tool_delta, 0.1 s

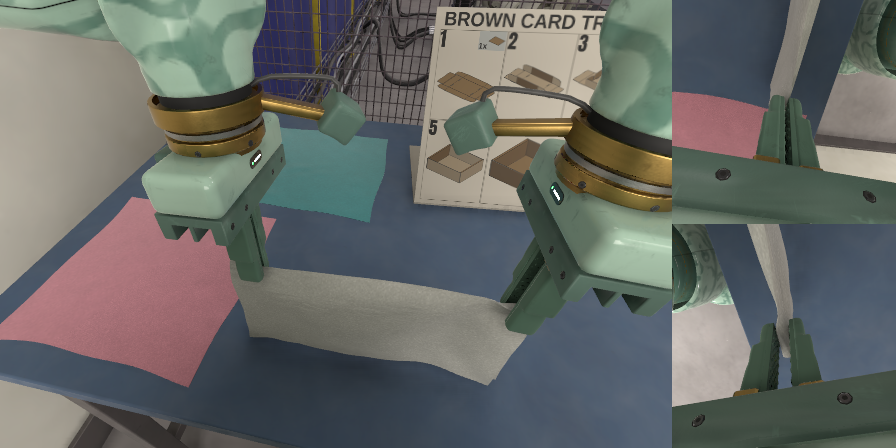R 149 234 144, -8 99 -8, 20 10 98, 11. L -76 235 191, 4 99 -10, -21 -9 -97, 2. Base. Head 12 44. Camera 377, 0 70 72, 100 0 0

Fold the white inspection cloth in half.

R499529517506500500497 L498471517495499500501 B500500500
